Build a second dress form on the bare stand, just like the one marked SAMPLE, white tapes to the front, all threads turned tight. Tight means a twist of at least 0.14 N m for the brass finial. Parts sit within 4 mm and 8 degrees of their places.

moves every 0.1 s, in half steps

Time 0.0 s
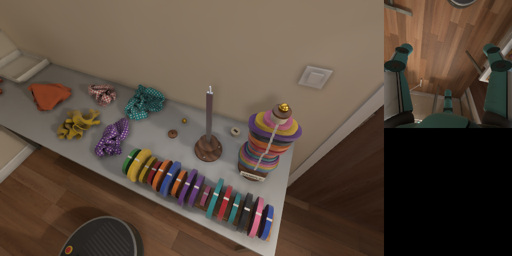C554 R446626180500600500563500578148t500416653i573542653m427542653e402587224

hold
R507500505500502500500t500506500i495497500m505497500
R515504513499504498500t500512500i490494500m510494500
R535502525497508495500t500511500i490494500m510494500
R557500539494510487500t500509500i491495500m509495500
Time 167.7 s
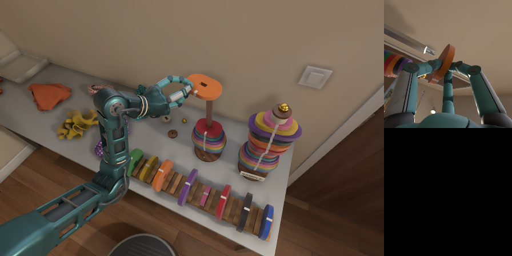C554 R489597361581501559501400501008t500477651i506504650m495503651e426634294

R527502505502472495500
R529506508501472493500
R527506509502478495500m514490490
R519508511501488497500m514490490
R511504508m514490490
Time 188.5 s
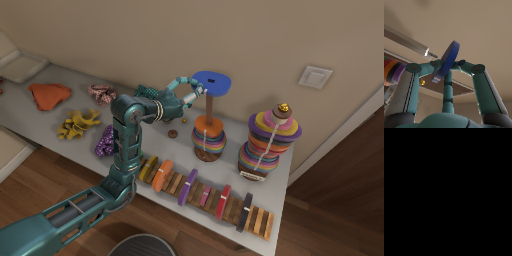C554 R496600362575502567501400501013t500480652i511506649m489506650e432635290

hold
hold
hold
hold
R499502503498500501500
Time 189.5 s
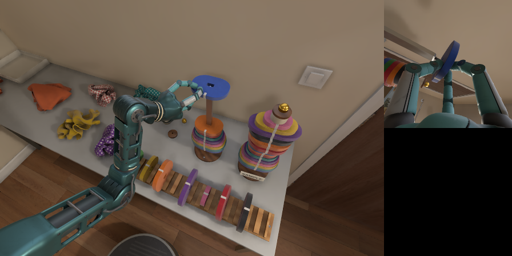C554 R495606363575505566504400503013t500480652i511506649m489506650e431636290

R500540500
R500540500
R500532500
R500520500
R501510502
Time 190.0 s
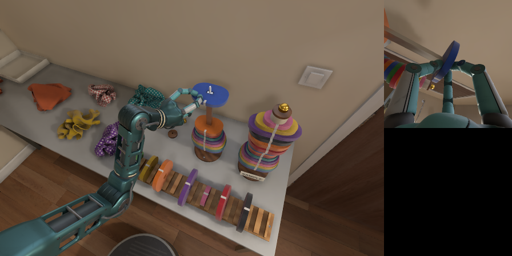C554 R495614363575505566504400504013t500480652i510506649m490506650e429640286

hold
hold
hold
Rt500508497i494497497m507496496
Rt500499500i499500500m501500500
Ri501500500m499500500
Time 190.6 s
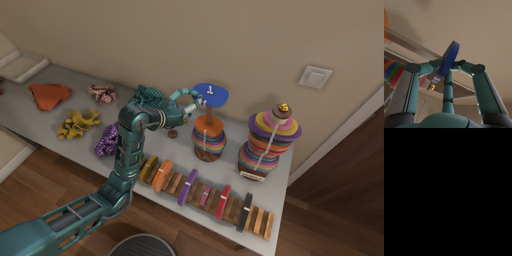C554 R495614363575505566504400504015t500477653i511506649m489506650e429640286

Rt500499500i501501500m499501500
Rt500500499i502501499m498501499
Rt500499499i502501499m498501499
Rt500493499i511506501m488507501
Rt500489499i517510503m482510502
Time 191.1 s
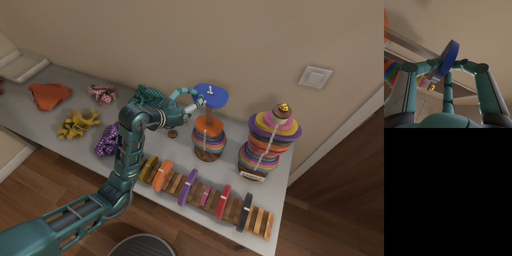C554 R495614363575505566504400504029t500472652i517510649m482510650e429640286

Rt500490500m486508502
Rt500496500i508505502m493504501
R499504498i502501501
R499508498m500500501
R500520500
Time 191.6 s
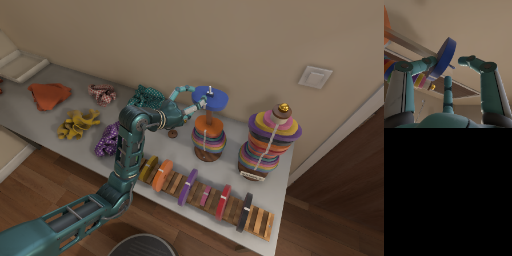C554 R495615363575505566504400503050t500465652i528516652m472516652e428641286

R500538500t500501500
R500562500
R500580500
R499594498
R497598499
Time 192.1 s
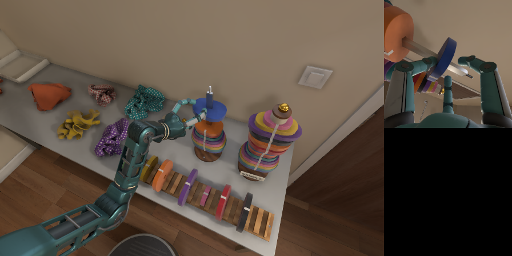C554 R495633363575505566504400503049t500466652i528516652m472516653e424647279

R494592496
R489578492
R484556486
R476530478
R475512477
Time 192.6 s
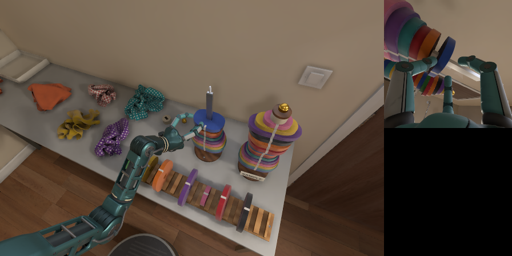C554 R491648359575505566504400503049t500466652i528516652m472516653e418653270

R480502481
R488498488
Rt500502500
hold
hold
hold
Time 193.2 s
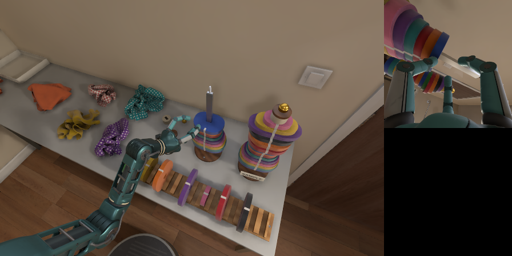C554 R489648357575505566504400504048t500467652i528516652m472516653e416655268

R487502502497498499500
R472506502493496495500t500505499i493496498m508495498
R448512503486494489500t500501500i499499500m502499500
R428518504481490485500t500504499i495497498m506496498
R411522504476486483500t500511497i486492495m514492494
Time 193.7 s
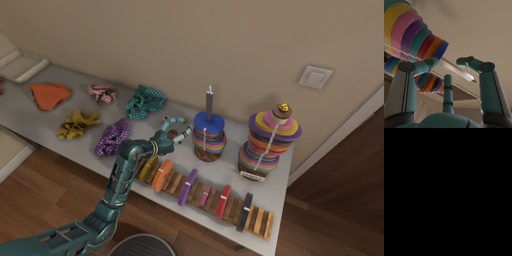C554 R480651358572506569497401512041t500470652i525514651m476514652e412657266

R404524505473484482500t500501500i499499500m501499500
R408524507471482481500t500497501i505503502m494503502
R414526507471482481500t500494503
R422524505471480483500i505503502
R428526502471480483500t500499501
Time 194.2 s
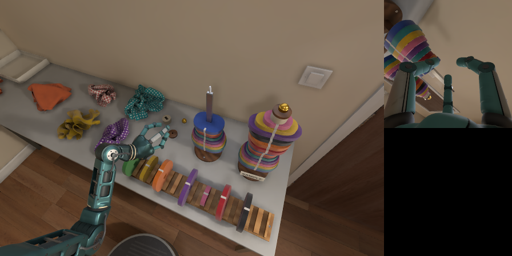C554 R457657360562514577478409534042t500471653i525515652m475514652e404659262

R433526500471480483500
R433526495471480483500
R434526492471478483500
R435526490471478483500
R436524487473480482500
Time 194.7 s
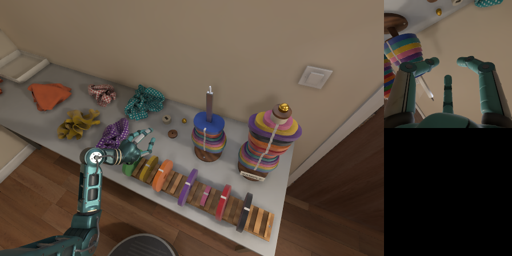C554 R439664358550525583457425550043t500470653i526515652m474515652e399660258

R436524483473480482500
R438524479473480482500
R440524478471480481500
R443522475472480480500
R444520472472480480500
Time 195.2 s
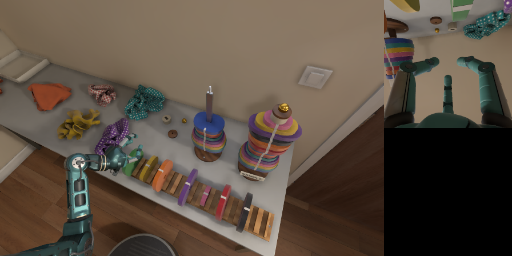C554 R423670353541538583436447556043t500470653i526515652m474515652e396661254

R447522468472480480500
R449520465472482480500
R452520461474482479500
R454520460474482479500
R461526457474482479500
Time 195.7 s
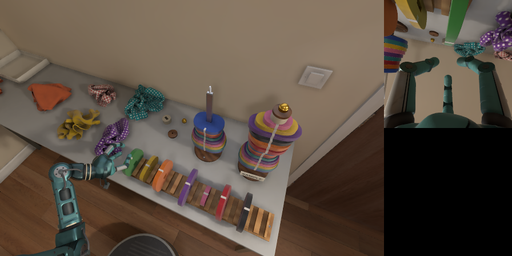C554 R411676345536550579421471554043t500470653i526515652m474515652e394662248

R469534455472482480500
R480542454475482481500
R486544458479484484500
R491536469483488488500
R495524480489494492500
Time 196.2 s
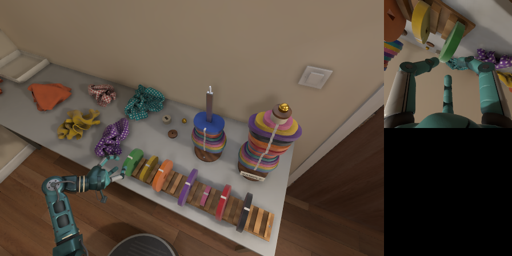C554 R404686333534561572410497544043t500470653i526515652m474515652e396663240

R498512492
R501506497497498499500
R500502500
hold
hold
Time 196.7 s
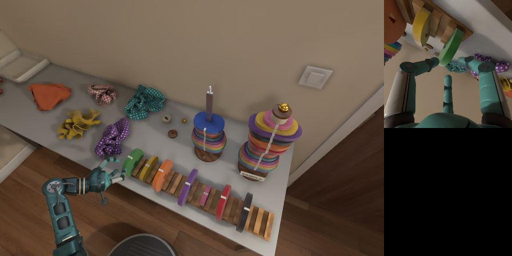C554 R404688332534562571410500543043t500470653i526515652m474515652e397663240

R501504502
R503510505
R504518509501500502500
R505524511
R507528510
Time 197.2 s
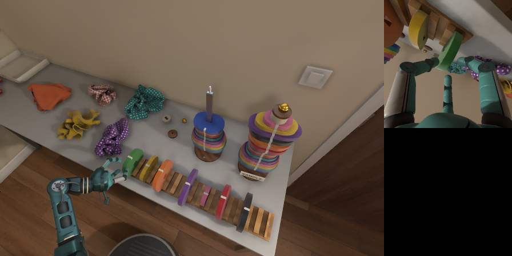C554 R405692333533562571410499543043t500470653i526515652m474515652e397663240

R505528511
R504522509
R504514507
hold
hold
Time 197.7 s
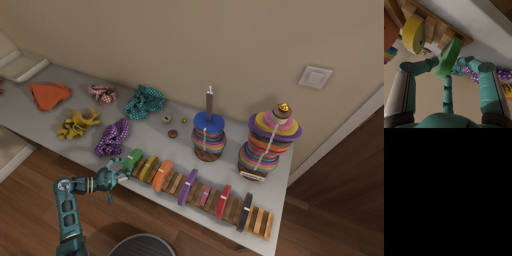C554 R406696335533562571410499543043t500470653i526515652m474515652e396663241

hold
Rt500506500i496497500m504498500
hold
Rt500506500i496497500m504498500
Rt500506500i496497500m504498500
Rt500506500i496497500m504498500
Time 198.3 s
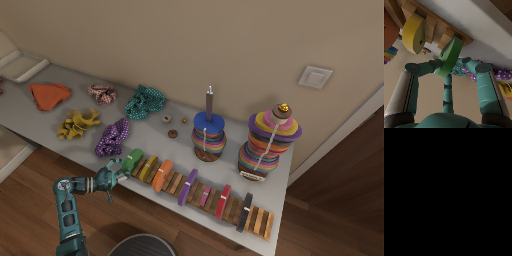C554 R406696335533562571410499543031t500478653i521512653m479512652e396663241

Rt500501499i495497500m504498500
Rt500500499i500500499m505497500
Ri500500499
Rt500506498i495497498m503498498
Rt500512496i487493495m510494495
Rt500517493i481489491m516491491
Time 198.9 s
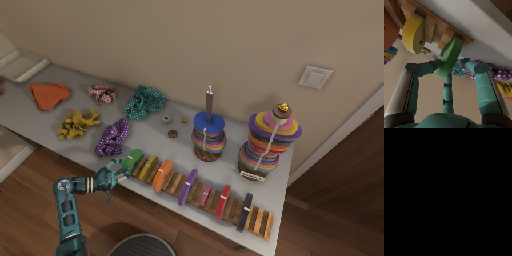C554 R406696335533562571410499543025t500479653i518510652m482510652e396663241

Rt500517492i481489490m518490490
R500496500
R500488500t500516492m513492492
R501474502i487492492m512493493
R502460504502500499500t500516493
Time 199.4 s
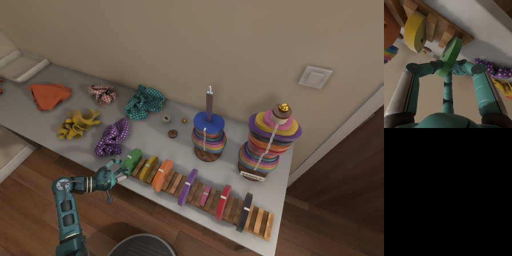C554 R406694335533562571410499543016t500481652i513507650m487507650e396663241

R510446511507504501500
R522440523513508503500
R535436534519512506500t500515493i486492492m513493492
R545436547526516507500
R551434553531520509500
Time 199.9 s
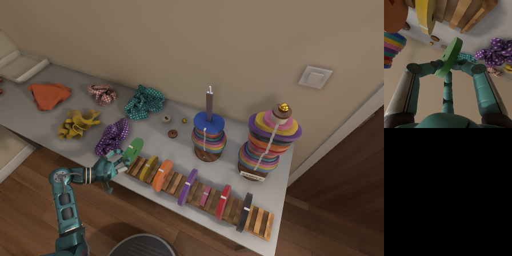C554 R412678342537554576414490549015t500481652i512507650m487507650e395662246

R552432555533522508500
R549428550533522508500
R547426546531524509500
R547422541531524509500
R549420536531524509500
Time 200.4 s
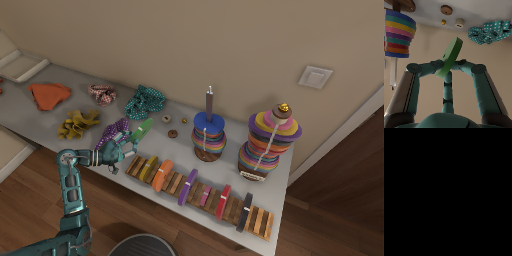C554 R425659355549536580426468559015t500481652i512507650m487507650e394660260

R551418531531524509500
R553416527533524508500
R556414524533524508500
R556416519533524508500
R558414514532524506500
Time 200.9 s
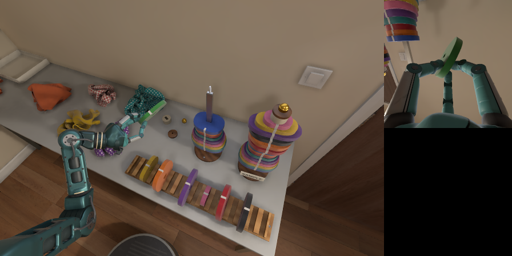C554 R438639361562520576441447561015t500481652i512507650m488507650e396654274

R560414508532524506500
R562412503532524506500
R562412499532524506500
R562412494532524506500
R562414490532524506500
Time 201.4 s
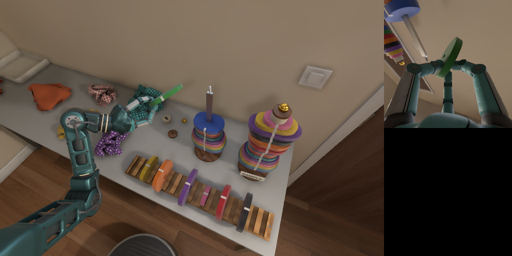C554 R456614362577502563459426553015t500481652i512507650m488507650e401646288

R559424489532524506500
R558438491532522506500
R557458499531522509500
R556476506531522514500
R555490513530520516500
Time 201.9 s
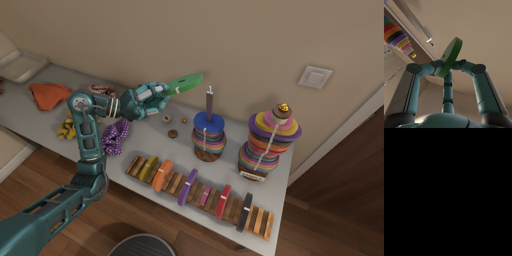C554 R471600360589494545475410536015t500481652i512507650m488507650e408637297

R556496515530520516500
R556500515530520516500
R554498516531520518500
R552498515529518517500
R549498514528516515500
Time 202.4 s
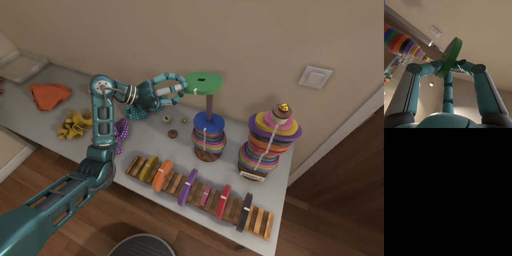C554 R486600364596498527494401513015t500481652i512507650m488507649e416628303

R538500510521512512500
R526498507515508508500
R513498505509504505500
R505498502504502503500
hold
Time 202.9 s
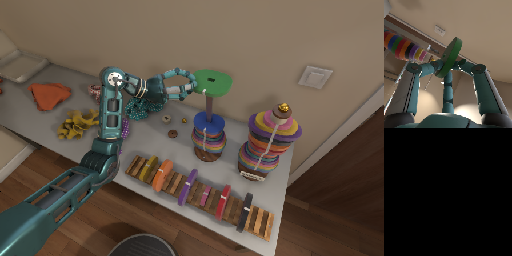C554 R492600365598502520501400501015t500481652i512507650m488507649e420623305

hold
hold
hold
R499504498
R499510498499498503500
R497520499500498504500
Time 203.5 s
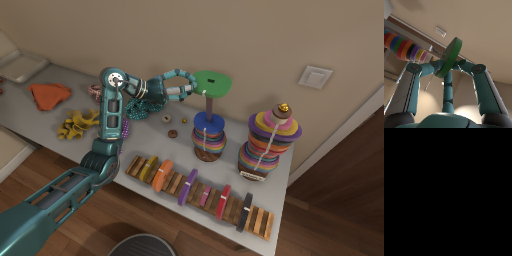C554 R492601365598503520502400501015t500481652i512507650m488507649e420624305

R499528498
R499536498
R500540500
R498540501
R498538501
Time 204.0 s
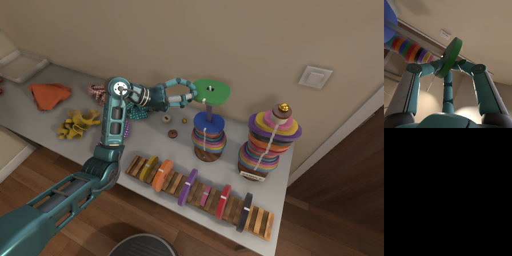C554 R492611365598504521504400501015t500481652i512507650m488507649e420628302

R500528500i487492492m511493493
R500518500
R499508498
hold
R500500500
hold
Rt500512495i490494494m509494495
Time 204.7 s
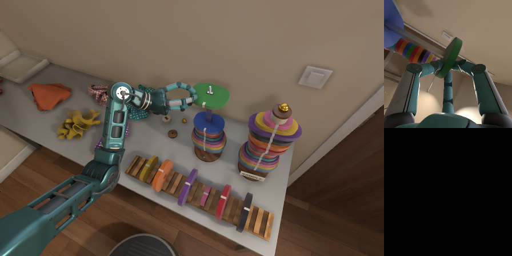C554 R492614365598504521504400501015t500481652i512507650m488507649e419630301

Rt500504498i497498498m503498498
Rt500499500i501500500m499500500
Rt500499500m499501500
Rt500499500i501501500m499501500
Rt500499500i502501500m498501500
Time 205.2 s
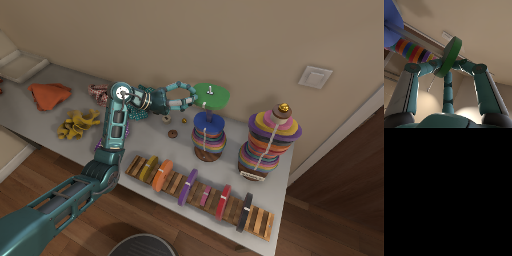C554 R492614365598504521504400501020t500477653i514508650m486508650e419630301

Rt500496499i506504500m494503500
Rt500490499i514508501m487508501
Rt500489499i514508502m487508502
Rt500494500i509505502m491505502
Rt500499500i503502501
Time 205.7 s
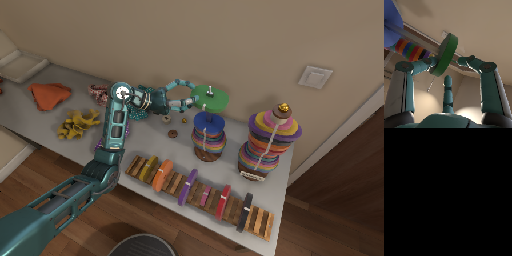C554 R492614365598504521504400501049t500466652i528516652m472516652e419630301

R500504500
R500510500t500502500
R500526500
R500542500
R499564498
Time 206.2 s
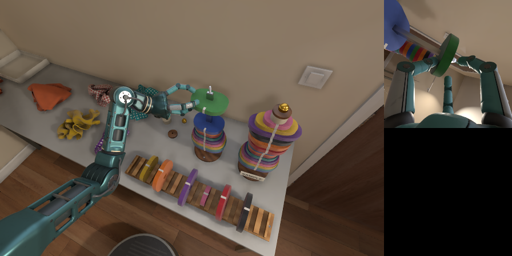C554 R492619365598504521504400501048t500468652i528516652m472516652e418632299

R499578498
R497588499
R496586500
R490572498
R482556495
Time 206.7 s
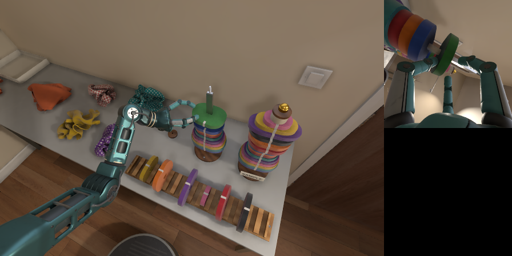C554 R491641365598504521503400501048t500468652i528516652m472516652e416639293

R472532494
R467514492
R471502494
R480500496
R490500498
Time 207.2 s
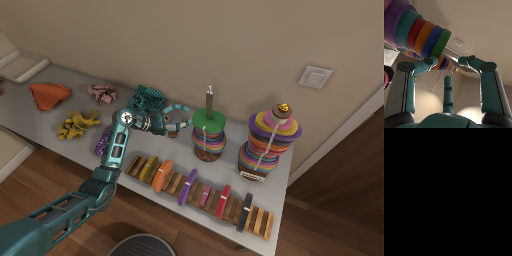C554 R484644363598504521504400501048t500468652i528516652m472516652e412643290

hold
hold
R500498491496496502500t500502500i498499500m502499500
R501496479493492504500t500503499i496498499m504498499
R507494463487486504500t500510497i487493495m512493496
R511490450481480503500t500501500i498499500m502499500
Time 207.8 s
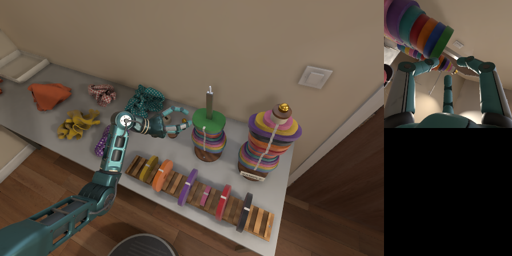C554 R484643361597506524505400505043t500470652i526515652m474515652e413645287

R517492445476476501500t500507498i491495497m508495497
R522494449471474501500t500496502i506503503m495503503
R529500459470474499500m495503502
R532508469470474497500
R531512473470474497500
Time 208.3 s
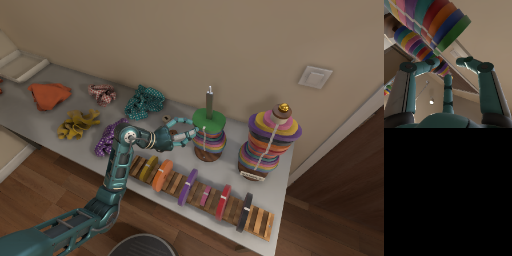C554 R490643348588516545501405531041t500471652i525514652m475514652e416651277

R531514473468474498500
R529514472470474497500
R526516472470474497500
R523516466470474497500
R521518465470474497500
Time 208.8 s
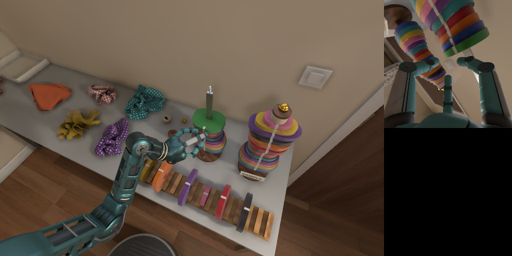C554 R497647341576528558489417555043t500471652i526515653m474515652e421652271

R517518463470472497500
R515518459470472497500
R514520455470472497500
R511520454470474499500
R507520452470474499500
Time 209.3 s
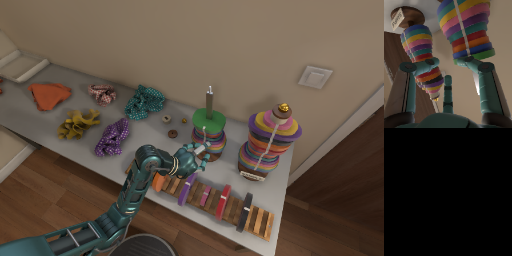C554 R500652331561544566472434570043t500471652i526515653m474515652e424654265

R507520450470472499500
R505522446470472499500
R502520445470472499500
R499522443470472499500
R499520438470472499500
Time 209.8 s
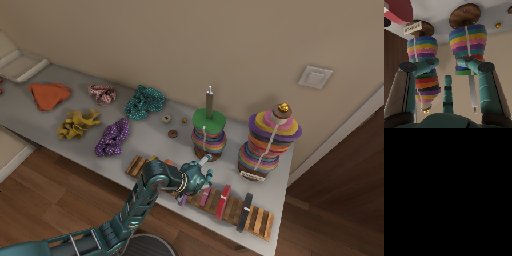C554 R500658317545560566453454575043t500471652i526515653m474515652e426655259

R498520436470472502500
R495518436470472502500
R493518432470472499500
R493518432470472499500
R498520436471472501500
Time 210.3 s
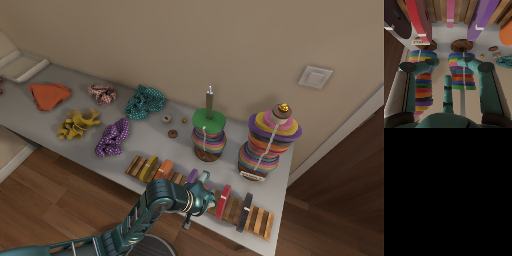C554 R499664300530577557434473570043t500471652i526515653m474515652e426657253

R507524445470472502500
R520530459470472502500
R533536472469472500500
R545540482469474500500
R547542488469474500500
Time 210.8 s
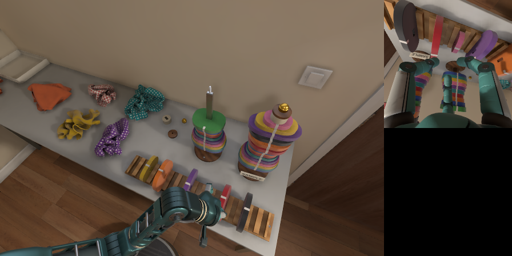C554 R504672289516590540419489557043t500471652i526515653m474515652e431655252

R547538490471476501500
R540534491475480499500
R530524492481486498500
R518516496488490499500
R508508498
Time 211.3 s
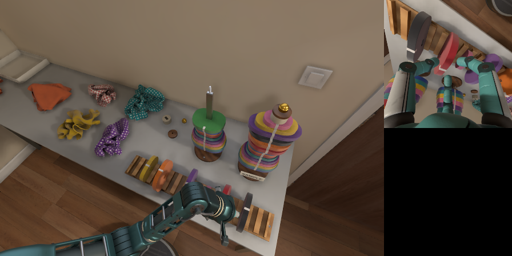C554 R513680287510597524410499544043t500471652i526515653m474515652e437651255

hold
R500500500499500498500
hold
hold
hold
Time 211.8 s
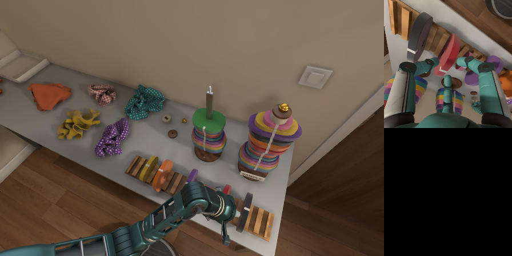C554 R514681287511597523410500543043t500471652i526515653m474515652e437651255

R497502504498500496500
R493508508496500491500
R488516512494500487500
R489526514494500487500
R494530514496500491500
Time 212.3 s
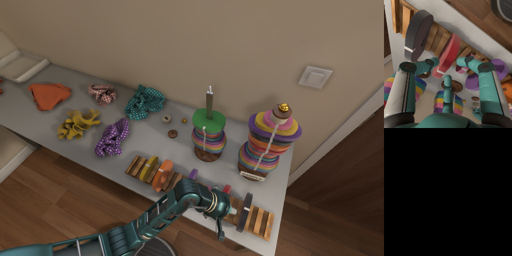C554 R512684289519596519410509543043t500471652i526515653m474515652e432654255

R498532510497500495500
R502524508
R502518504
hold
hold
